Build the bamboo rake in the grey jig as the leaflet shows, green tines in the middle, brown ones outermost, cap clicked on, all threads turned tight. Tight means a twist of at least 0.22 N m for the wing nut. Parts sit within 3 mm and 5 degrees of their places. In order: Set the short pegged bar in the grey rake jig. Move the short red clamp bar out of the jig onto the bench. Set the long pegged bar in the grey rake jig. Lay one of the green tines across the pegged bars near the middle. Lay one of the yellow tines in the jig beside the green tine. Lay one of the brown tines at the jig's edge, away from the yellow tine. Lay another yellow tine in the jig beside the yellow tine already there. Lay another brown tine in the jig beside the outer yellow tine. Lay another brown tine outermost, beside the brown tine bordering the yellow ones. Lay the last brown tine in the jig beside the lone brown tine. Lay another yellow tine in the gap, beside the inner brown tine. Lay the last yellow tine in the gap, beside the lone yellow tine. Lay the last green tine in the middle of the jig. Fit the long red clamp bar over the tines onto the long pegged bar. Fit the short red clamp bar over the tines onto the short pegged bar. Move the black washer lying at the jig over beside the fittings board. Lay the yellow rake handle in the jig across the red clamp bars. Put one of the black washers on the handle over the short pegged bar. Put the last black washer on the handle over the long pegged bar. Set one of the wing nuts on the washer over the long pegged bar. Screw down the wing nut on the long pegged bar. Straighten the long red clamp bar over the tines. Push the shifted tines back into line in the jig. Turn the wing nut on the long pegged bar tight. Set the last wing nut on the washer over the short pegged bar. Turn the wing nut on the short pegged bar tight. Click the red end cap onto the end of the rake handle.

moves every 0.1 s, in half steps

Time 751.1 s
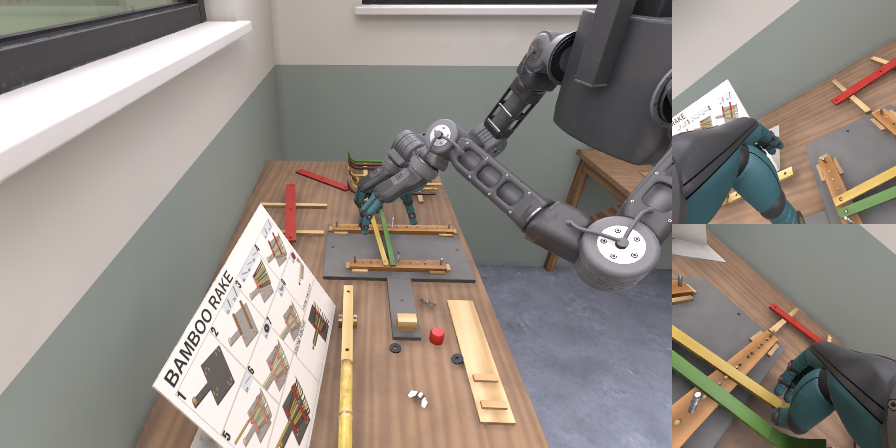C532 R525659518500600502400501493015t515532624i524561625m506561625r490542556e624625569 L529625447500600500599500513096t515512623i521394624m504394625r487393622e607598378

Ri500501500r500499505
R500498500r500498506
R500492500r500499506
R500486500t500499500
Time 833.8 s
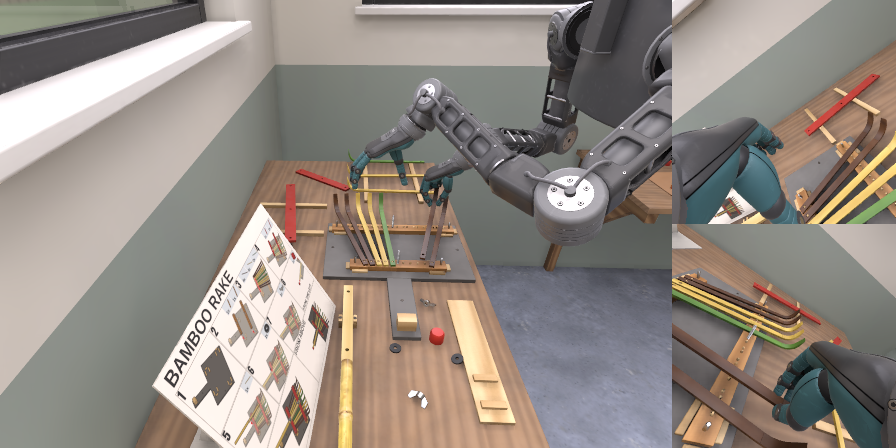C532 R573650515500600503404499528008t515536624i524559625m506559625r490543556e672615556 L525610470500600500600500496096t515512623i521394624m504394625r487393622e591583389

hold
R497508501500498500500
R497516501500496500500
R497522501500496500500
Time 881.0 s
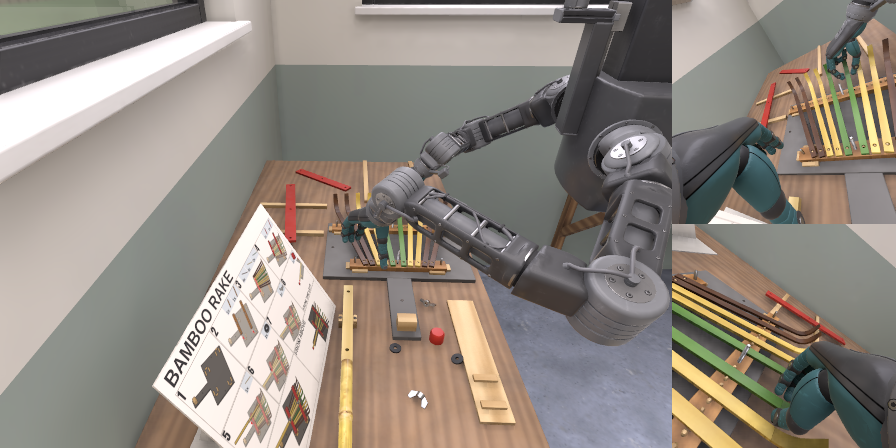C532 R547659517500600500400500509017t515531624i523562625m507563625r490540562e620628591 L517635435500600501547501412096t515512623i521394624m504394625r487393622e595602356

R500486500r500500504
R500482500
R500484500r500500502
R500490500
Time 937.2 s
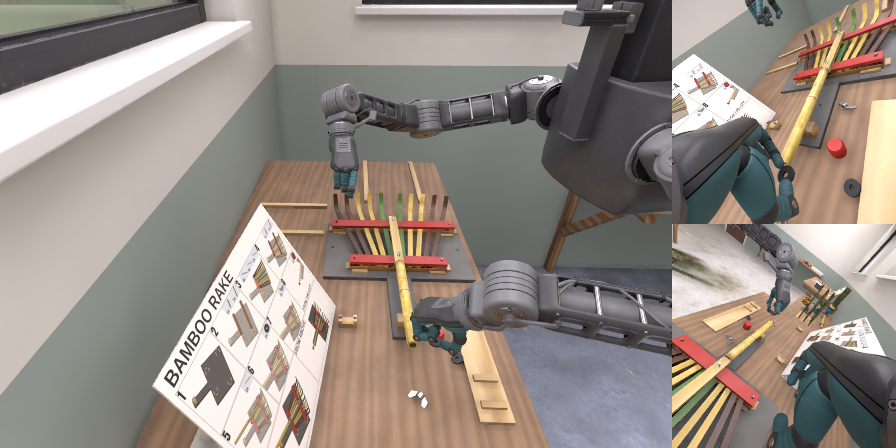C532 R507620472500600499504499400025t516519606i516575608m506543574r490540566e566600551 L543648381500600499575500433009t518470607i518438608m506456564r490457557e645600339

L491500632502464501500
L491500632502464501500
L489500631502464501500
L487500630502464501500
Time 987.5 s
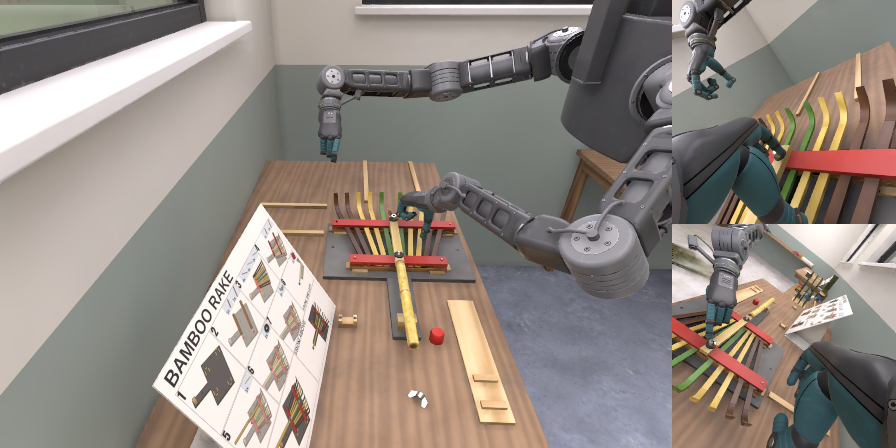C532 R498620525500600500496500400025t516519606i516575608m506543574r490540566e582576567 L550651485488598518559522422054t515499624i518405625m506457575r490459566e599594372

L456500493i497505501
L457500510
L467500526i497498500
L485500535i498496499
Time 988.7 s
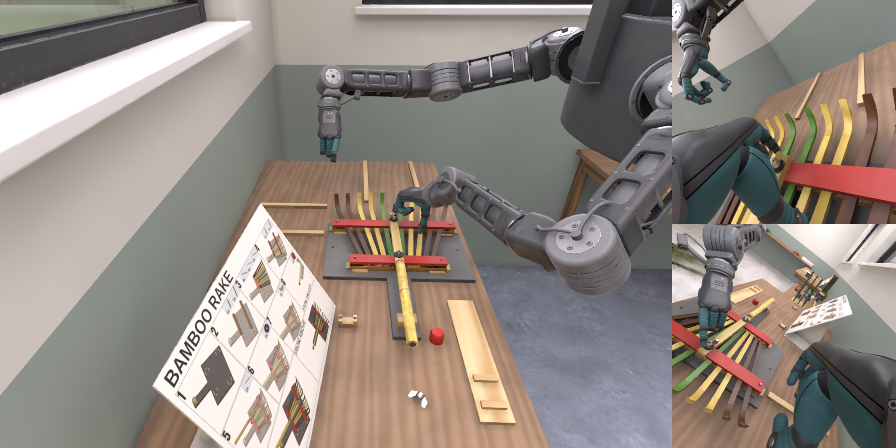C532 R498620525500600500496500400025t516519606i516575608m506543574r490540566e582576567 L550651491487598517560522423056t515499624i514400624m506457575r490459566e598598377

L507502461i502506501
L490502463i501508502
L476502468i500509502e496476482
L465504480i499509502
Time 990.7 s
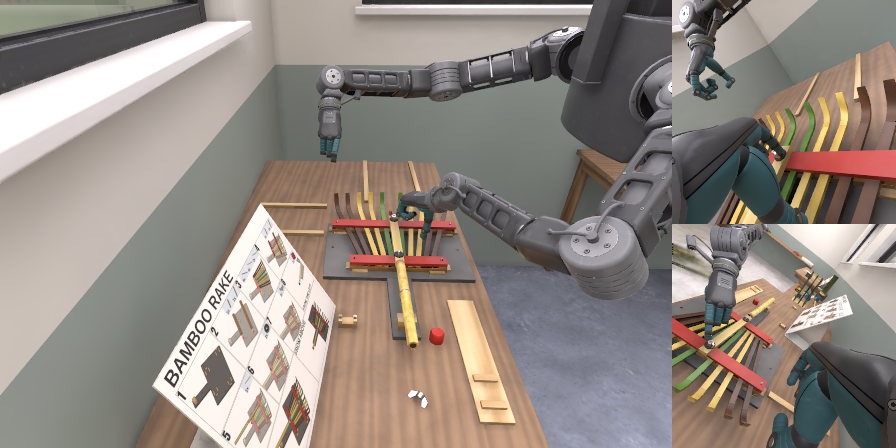C532 R498620525500600500496500400025t516519606i516575608m506543574r490540566e582576567 L550651486487597518559522422055t515499624i518403625m506457575r490459566e599595373

L458504485i498510501
L457506501i497508501
L461510511
L469512520i494500500
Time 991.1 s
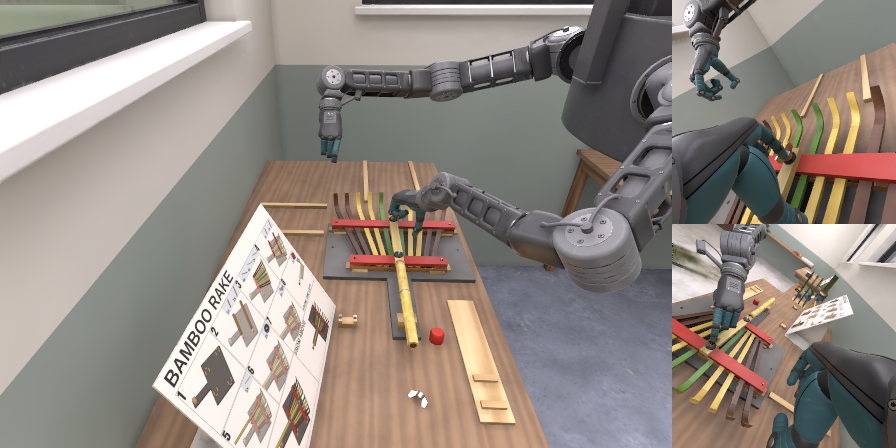C532 R499621525500600500496500400025t516519606i516575608m506543574r490540566e582576567 L544650487487597520558524422049t515500624i521414626m506457575r490459566e596593375

L480512526i494497499
L496514525i494491499
L511516523i494484499
L526516520i493479499
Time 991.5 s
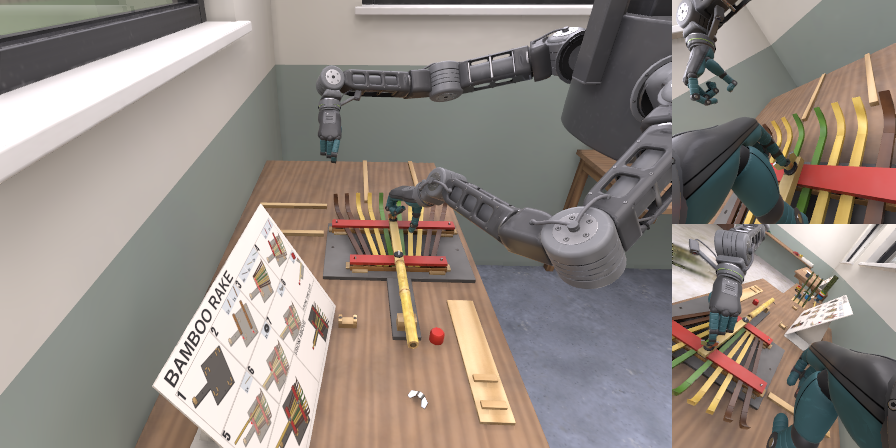C532 R498621524500600500496500400025t516519606i516575608m506543574r490540566e582576567 L544650492486597519559523423044t515500624i515424625m506457575r490459566e595595379

L536516514i495476498
L535506498i499490498
L528500476i503501500
L515500465i504505502
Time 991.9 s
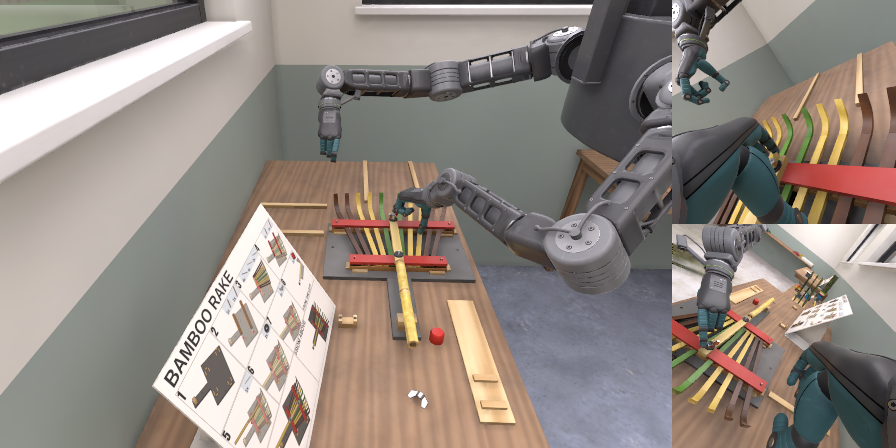C532 R498620525500600500496500400025t516519606i516575608m506543574r490540566e582576567 L550652492487598518560522423056t515500624i512400623m506457575r490459566e597598378

L507500465i503507502
L493500465i502508502
L481502466i501509502
L468502475i499510501
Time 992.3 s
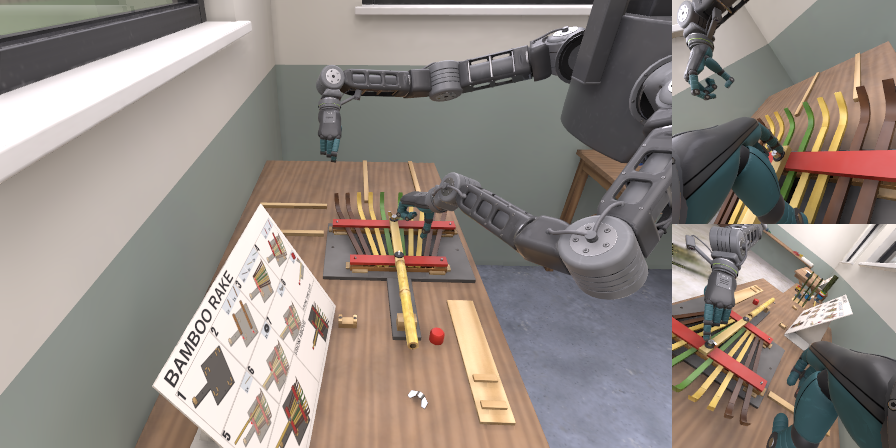C532 R498620525500600500496500400025t516519606i516575608m506543574r490540566e582576567 L550652486488598518559522422056t515500624i519401625m506457575r490459566e599595373

L457502483i498511501
L454504494i495511501
L453504503i492508501e477496522
L459506510i490502500
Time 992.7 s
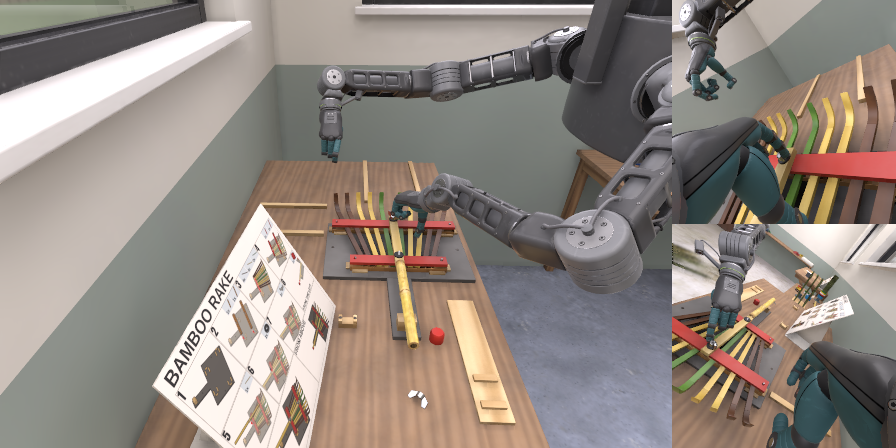C532 R499621525501600500496500400025t516519606i516575608m506543574r490540566e582576567 L547651488489597520557523421048t515500624i524416627m506457575r490459566e596593375

L466508510i489496499
L472510506i489488499
L475512501i489482498
L473508495i489478498
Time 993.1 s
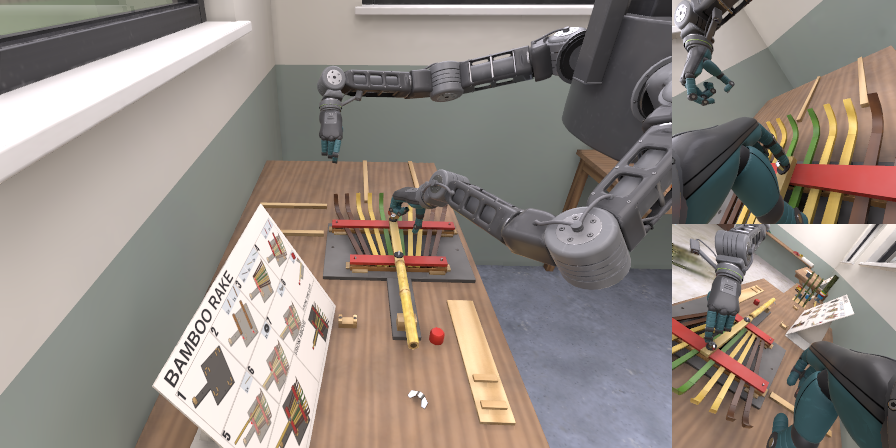C532 R499621525501600500496500400025t516519606i516575608m506543574r490540566e582576567 L546651492488597520557523421043t515500624i519426626m506457575r490459566e595594378

L472502488i489473497
L470494485i487470496
L467482485i486468494
L463472488i486466492
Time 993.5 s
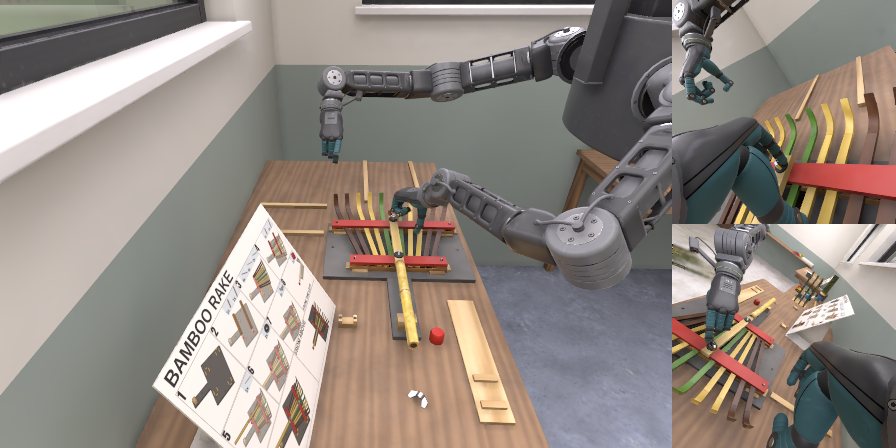C532 R499621525501600500496500400025t516519606i516575608m506543574r490540566e582576567 L547650491490598519557521421046t515499624i516421627m506457575r490459566e594594377

L463468490i486466490
L464476491i486464489
Li486464488
L465494493i487464487
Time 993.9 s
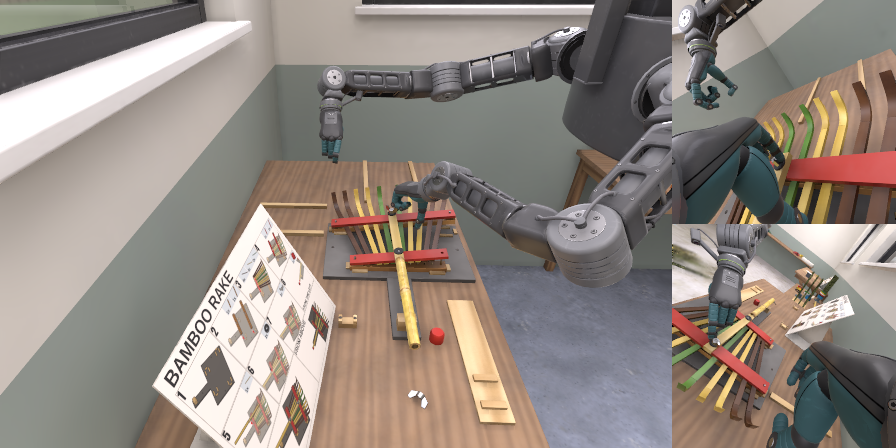C532 R499621525501600500496500400025t516519606i516575608m506543574r490540566e582576567 L547646491490598519557521421049t515500624i515415626m506457575r490459566e594592376

Li487464486
Li488470487
Li502514506
Li505526511
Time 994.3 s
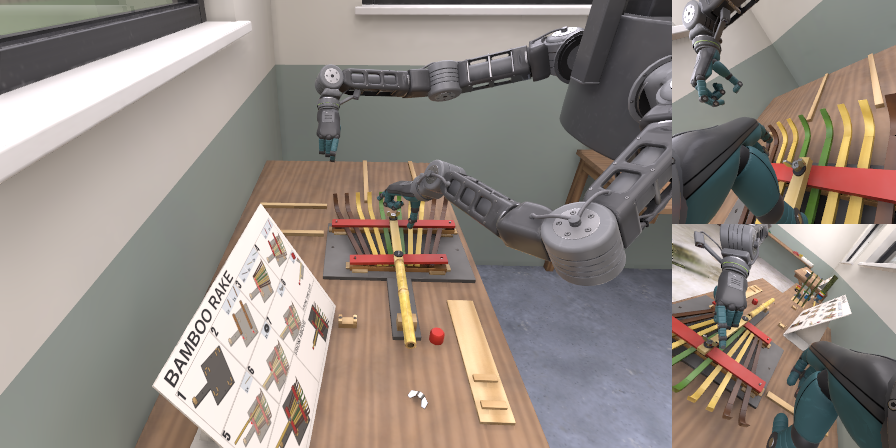C532 R498620525500600500496500400025t516519606i516575608m506543574r490540566e582576567 L542645490488598518559522422065t515500624i510382617m506457575r490459566e593592377

Li505524509
hold
hold
hold
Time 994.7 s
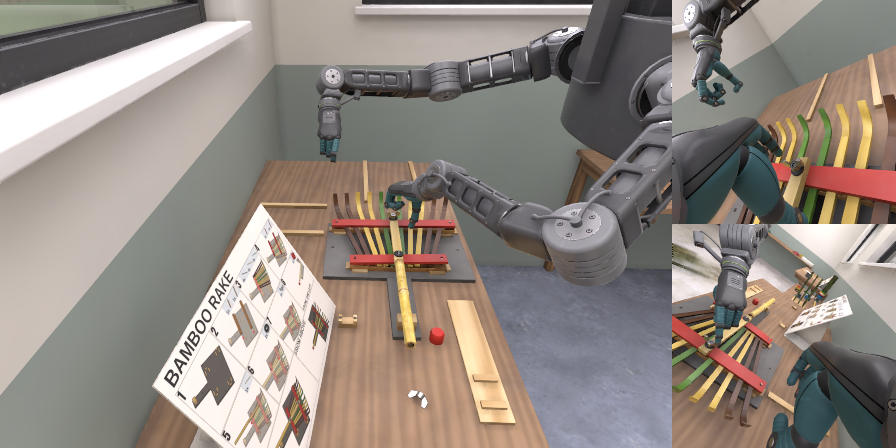C532 R498620525500600500496500400025t516519606i516575608m506543574r490540566e582576567 L543645490487598518560522423053t515499624i514406626m506457575r490459566e593592377

hold
hold
L502490501500502500500t500497500i501502500
L508482502498506499500t500492496i500510491
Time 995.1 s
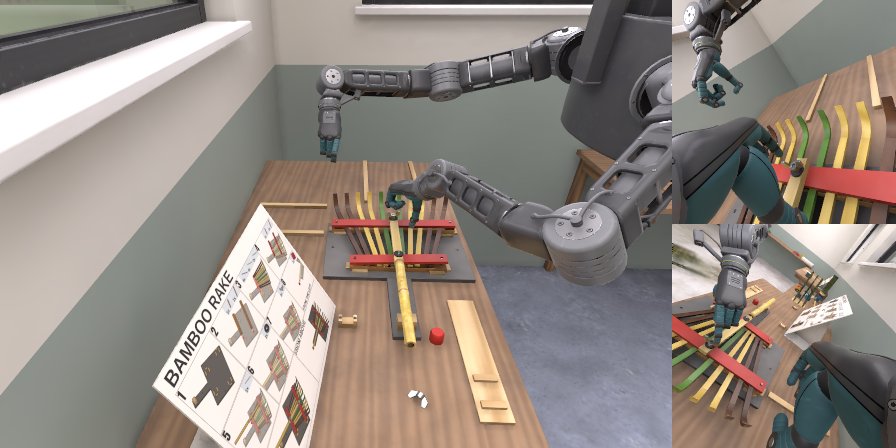C532 R498620525500600500496500400025t516519606i516575608m506543574r490540566e582576567 L543644490488598518559522422051t515498624i515408625m506457575r490459566e593592377

L527488505496516500500t500488488i500511488
L549506509492528498500t501489483i501511483
L576520514488542494500t501491487i501505492
L592524518486552493500t500496493i501503495e471462508
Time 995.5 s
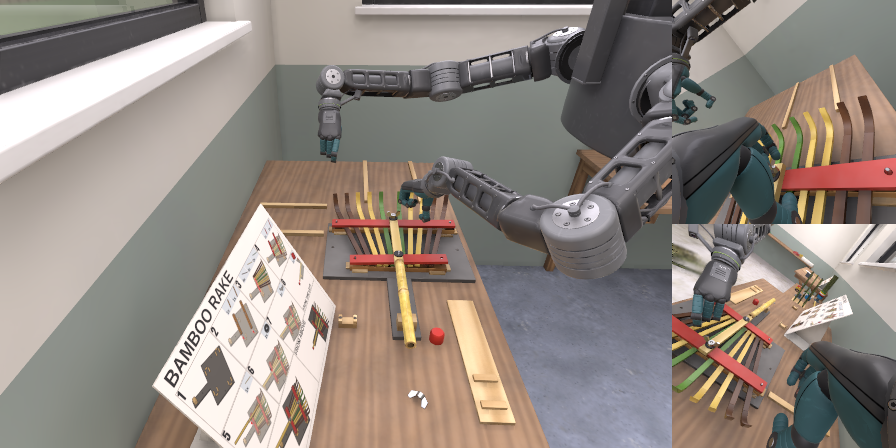C532 R498621525500600500496500400025t516519606i516575608m506543574r490540566e582576567 L555646492493599513540514409029t516483608i516422609m506457575r490459566e591588376

L600526520486558493500t499501501i500500499e469464518
L598526519486558493500t500498500i501504498m500500498r500500499
L586526517486550493500t500498499i500499500m500499500r500501500
L567524514489538495500t501495498i500502500m500500499r500500499
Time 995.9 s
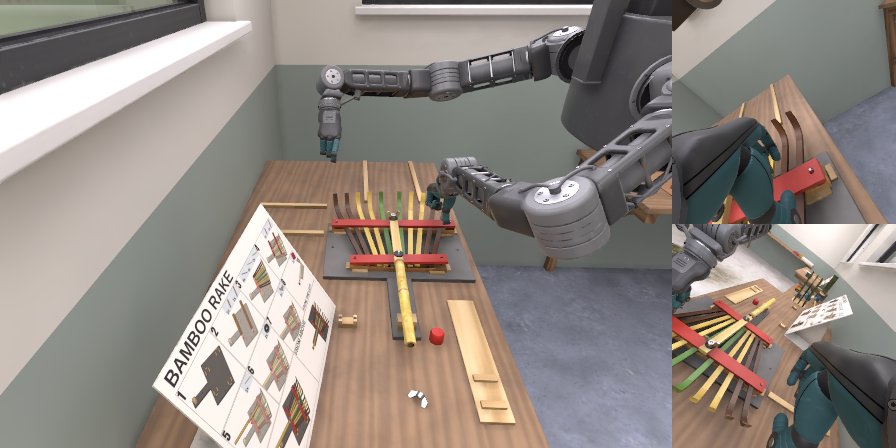C532 R498621525500600500496500400025t516519606i516575608m506543574r490540566e582576567 L574651495501600504504504400027t516481607i516423608m506456574r490460566e585583381

L543522508493526496500t500500499m500500501r500500501
L525518504496516498500i500501500
L513510502
hold
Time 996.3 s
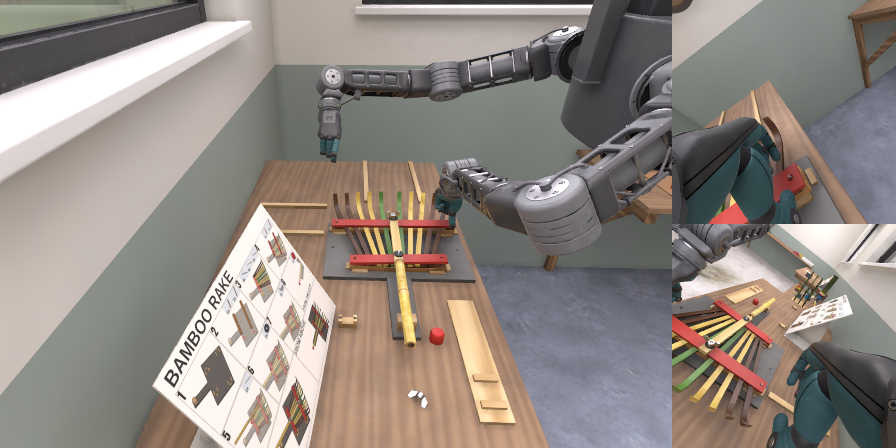C532 R498620525500600500496500400025t516519606i516575608m506543574r490540566e582576567 L579654496502600501494501400026t516481606i516425608m506457574r490460566e584583384

L500500500
hold
L498502499
L500510500
L500520500498500499500
L500524500
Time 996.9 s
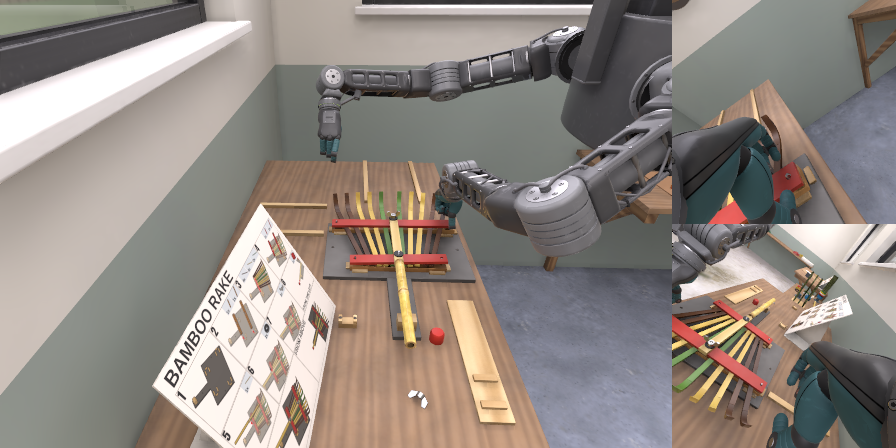C532 R498620525500600500496500400025t516519606i516575608m506543574r490540566e582576567 L579656495502600501494501400026t516482606i516424608m506457574r490460566e584584385

L500522500
L500516500500498500500
hold
hold
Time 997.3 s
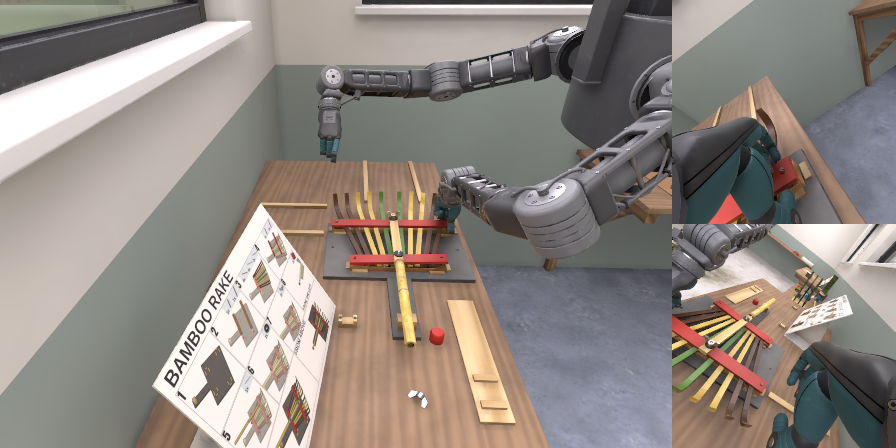C532 R498620525500600500496500400025t516519606i516575608m506543574r490540566e582576567 L579660495502600501495501400026t516482606i516424608m506457574r490460566e585586385

L500498500t501496500i501505500
hold
Lt501496500i501505500
Li500505500
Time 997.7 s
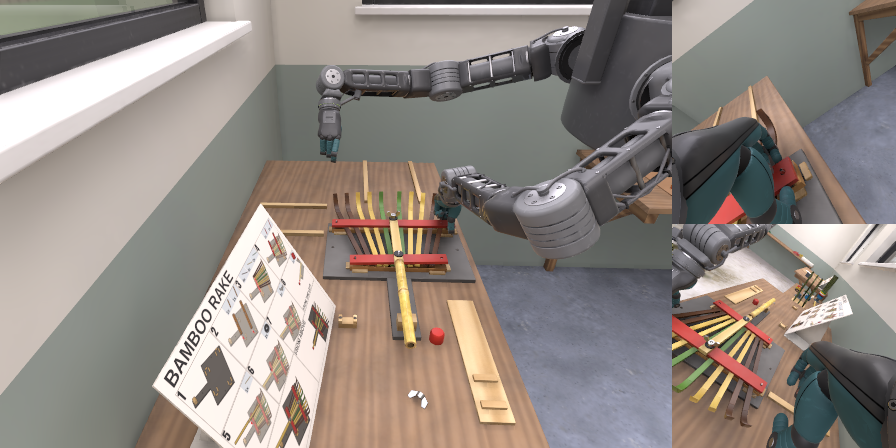C532 R498620525500600500496500400025t516519606i516575608m506543574r490540566e582576567 L579659495502600501495501400020t517478606i517429608m506457574r490460566e585586385

Li500505500
Lt500497500i500501500
Lt500499500i500501499
Lt500498499i501504498m500500499r500500499
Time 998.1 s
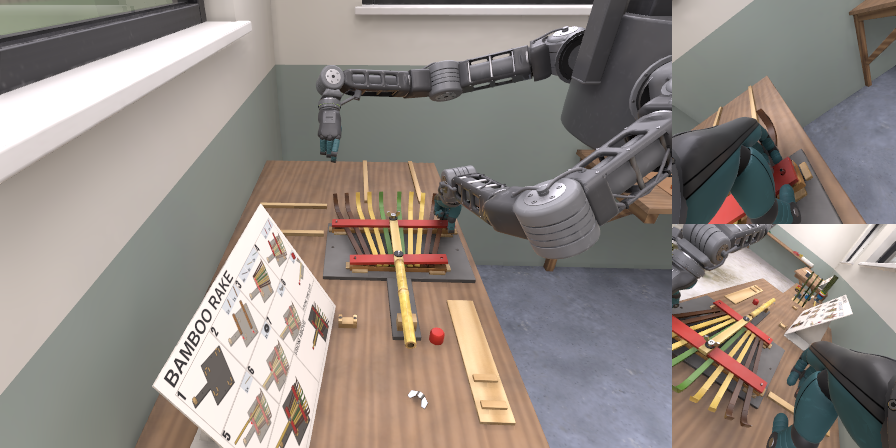C532 R498620525500600500496500400025t516519606i516575608m506543574r490540566e582576567 L579659495502600501495501400017t517476607i517432608m506457574r490460566e585586385

Lt500496498i501507497m500500497r500500497
Lt500494498i501509497
Lm500500497r500500497
Lt500493498i501509497m500500497r500500497
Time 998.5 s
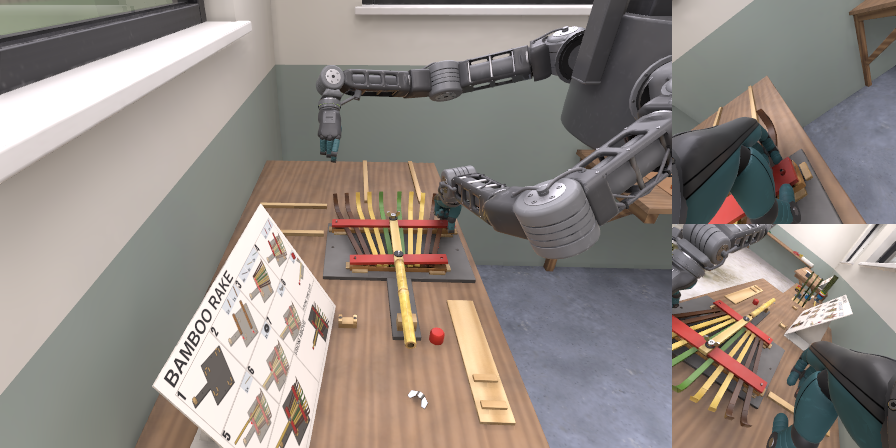C532 R498620525500600500496500400025t516519606i516575608m506543574r490540566e582576567 L579659495502600501495501400016t517475606i517433608m507456571r490460563e585586385

Lm500500497r500500497
Lm500500497r500500497
hold
Lm500500497r500499497
hold
